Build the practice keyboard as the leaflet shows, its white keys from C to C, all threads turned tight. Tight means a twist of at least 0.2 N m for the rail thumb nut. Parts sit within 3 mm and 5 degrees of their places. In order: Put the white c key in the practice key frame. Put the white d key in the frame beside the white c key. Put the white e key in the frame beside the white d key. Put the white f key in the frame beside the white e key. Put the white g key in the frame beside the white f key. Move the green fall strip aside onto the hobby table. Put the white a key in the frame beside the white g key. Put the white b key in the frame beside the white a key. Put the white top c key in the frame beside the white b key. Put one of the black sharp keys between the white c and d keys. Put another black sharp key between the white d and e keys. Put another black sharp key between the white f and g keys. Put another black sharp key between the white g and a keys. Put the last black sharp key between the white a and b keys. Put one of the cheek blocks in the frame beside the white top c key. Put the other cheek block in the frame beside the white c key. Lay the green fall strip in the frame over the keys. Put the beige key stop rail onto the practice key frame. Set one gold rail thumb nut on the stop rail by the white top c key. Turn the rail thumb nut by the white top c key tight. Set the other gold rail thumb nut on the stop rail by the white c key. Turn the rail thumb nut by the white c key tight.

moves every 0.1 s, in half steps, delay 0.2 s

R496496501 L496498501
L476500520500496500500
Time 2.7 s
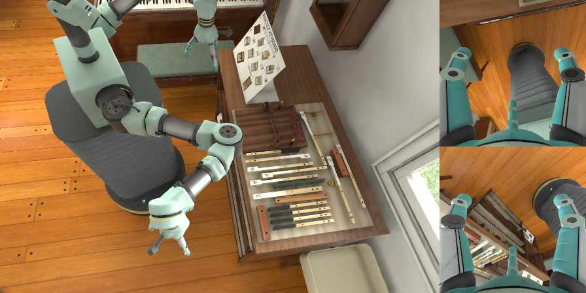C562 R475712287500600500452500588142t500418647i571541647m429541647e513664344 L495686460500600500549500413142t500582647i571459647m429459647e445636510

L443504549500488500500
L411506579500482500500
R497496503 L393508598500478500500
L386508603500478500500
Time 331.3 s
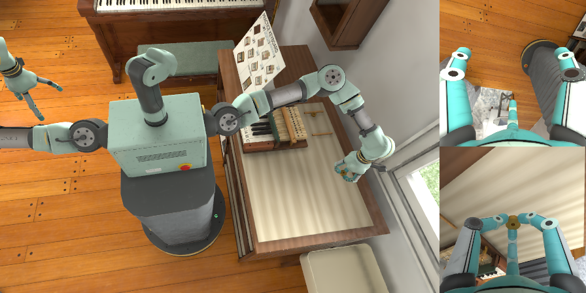C562 R643735350500600500424500435020t500483645i515509645m484509645e598653398 L338696401500600500564500577142t500582647i571459647m429459647e316667342

R426496582500474500500
R414496594500472500500
R412496598500470500500
R411498596501470502500
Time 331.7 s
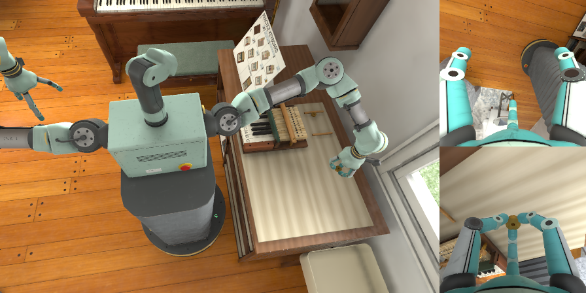C562 R637736356501600500429500430020t500483645i516509645m484509645e595647404 L338696401500600500564500577142t500582647i571459647m429459647e316667342

R411498596499470503500
R411498596499470503500
R412498598501470502500t500522487i470484478
R412498598501470502500
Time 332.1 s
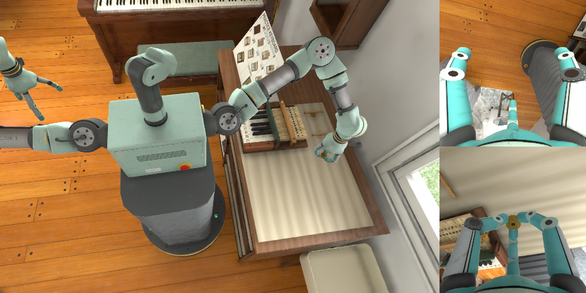C562 R624735372501600500441501419020t500483645i517507645m485510645e585637415 L337696401500600500564500577142t500582647i571459647m429459647e316667342

R412500598501470502500
R416506593500472500500
R434526573500478500500i470484478m528482478
R455544548500486500500
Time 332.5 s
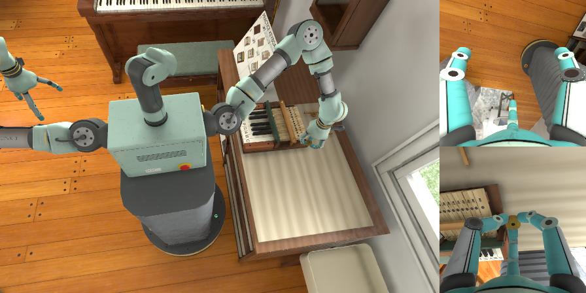C562 R610736388500600500455500411020t500483645i516508645m485510645e574630425 L337696401500600500564500577142t500582647i571459647m429459647e316667341

R477542523
R491526508501496502500
hold
hold
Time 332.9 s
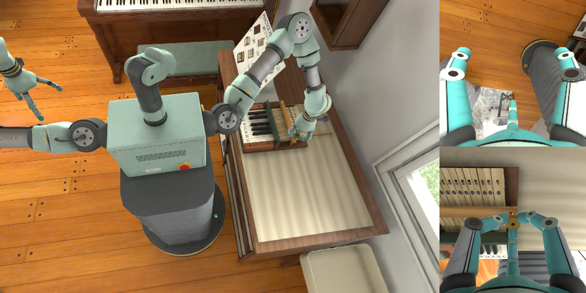C562 R601741398501600500464500407020t500483645i516508645m484509645e568631430 L337696401500600500564500577142t500582647i571459647m429459647e316667341

hold
hold
hold
Ri470485478m528482478
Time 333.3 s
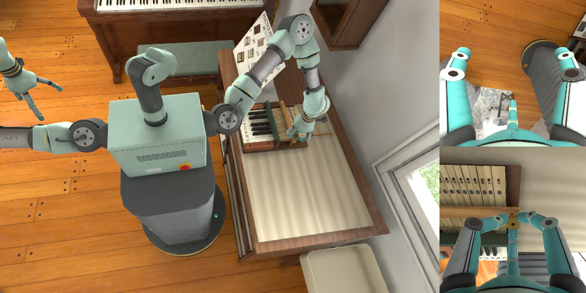C562 R601742398500600500464500407020t500483645i516508645m484509645e568631430 L337696401500600500564500577142t500582647i571459647m429459647e316667341

hold
hold
hold
R499504498
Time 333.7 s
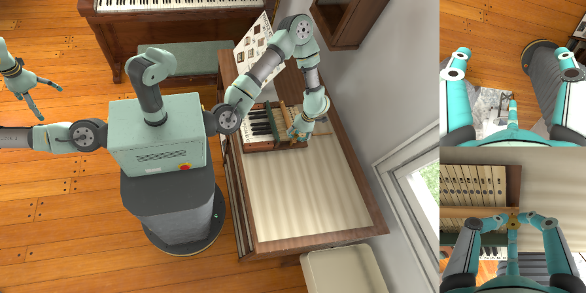C562 R601742398500600500464500407020t500483645i515509645m484508645e568631430 L337696401500600500564500577142t500582647i571459647m429459647e316667341

R500508500
R499512498
R502510499
R501510497
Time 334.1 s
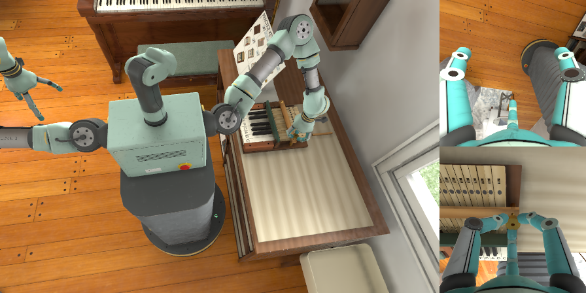C562 R601743398500600500464500407020t500483645i515509645m483508645e569631430 L337696401500600500564500577142t500582647i571459647m429459647e316667341

R501508497
R499506498i472483479m530484478
hold
hold
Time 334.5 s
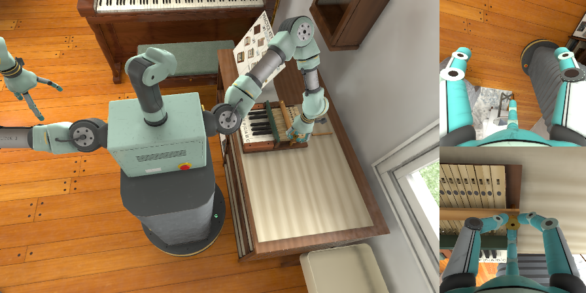C562 R601745398500600500464500407020t500483645i515509645m483508645e570632430 L337696401500600500564500577142t500582647i571459647m429459647e316667341

hold
R502502499
R502504499
R502508499
